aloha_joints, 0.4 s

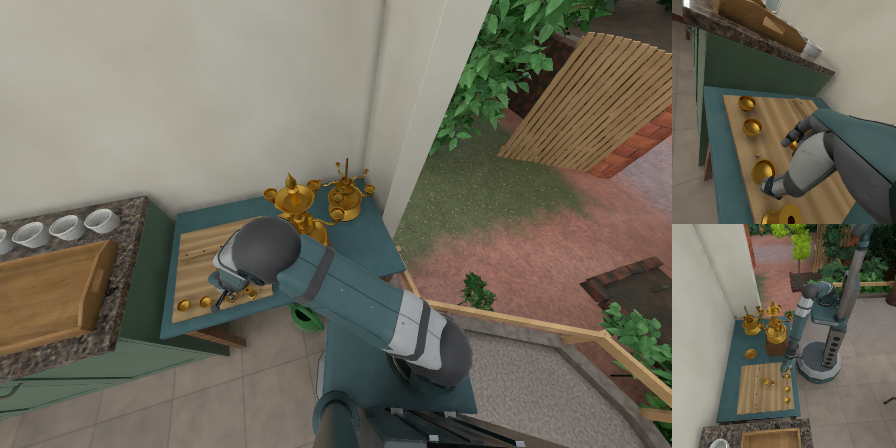R joints -71 55 99 -12 16, 236 584 97, -15 9 -98, 53 85 0, 36, tips 15 12 125, 15 82 126, 6 43 74. Torso joints 715. Base. Head 3 56. Camera 11 177 895, 56 3 -83, 5 -100 0
[-1.239, 0.960, 1.731, -0.213, 0.286, 0.38, 0.015, 0.012, 0.125, 0.015, 0.082, 0.126, 0.006, 0.043, 0.074, 0.715, 0.000, 0.000, 0.000, 0.052, 0.979]

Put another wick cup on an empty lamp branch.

[-1.240, 1.023, 1.699, -0.245, 0.286, 0.33, 0.015, 0.013, 0.125, 0.015, 0.081, 0.126, 0.006, 0.043, 0.075, 0.715, 0.000, 0.000, 0.000, 0.052, 0.979]
